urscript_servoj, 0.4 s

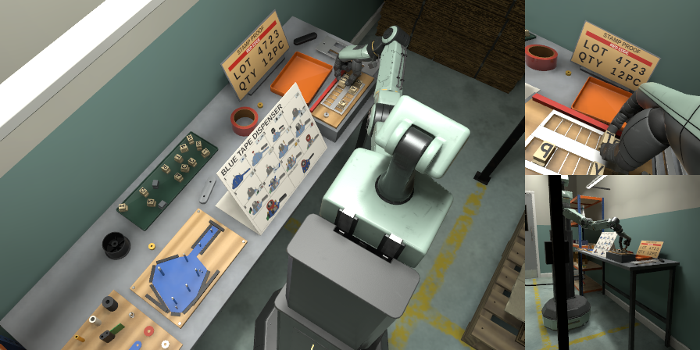R joints -20 59 36 38 -87 -59, 695 380 967, -20 3 -98, 11 99 1, 7, tips 19 37 148, 21 73 150, 8 54 76, -14 52 67. Torso joints 650. Base. Camera -426 -34 2296, 40 29 -87, 55 -84 -2
servoj([-0.3572, 1.0384, 0.6279, 0.6660, -1.5193, -1.0219])
rq_move(240)
set_thumb([0.019, 0.037, 0.148])
set_index([0.021, 0.073, 0.150])
set_middle([0.008, 0.054, 0.076])
set_ring([-0.014, 0.052, 0.067])
set_torso([0.650])
set_base([0.000, 0.000, 0.0000])

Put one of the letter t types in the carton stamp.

servoj([-0.3592, 1.0287, 0.6437, 0.6640, -1.5210, -1.0167])
rq_move(255)
set_thumb([0.020, 0.050, 0.145])
set_index([0.023, 0.061, 0.146])
set_base([0.000, 0.000, 0.0002])
